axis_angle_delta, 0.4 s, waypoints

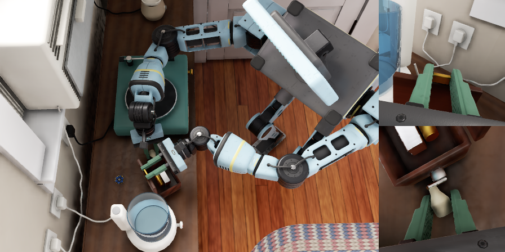R 643 -268 29, 18 31 -93, 86 -51 0, 25. L 725 -187 158, 95 -27 -15, -27 -96 0, 23. Camera 931 252 1406, -30 -33 -90, -70 72 -2

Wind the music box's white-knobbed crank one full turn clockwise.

right position: 0.2 -0.2 0.5; rotation: 0.87 -0.48 0.00 3.4; gripper: 2.3
left position: 0.1 -0.1 -0.5; rotation: 0.01 0.99 -0.14 0.9; gripper: 0.0
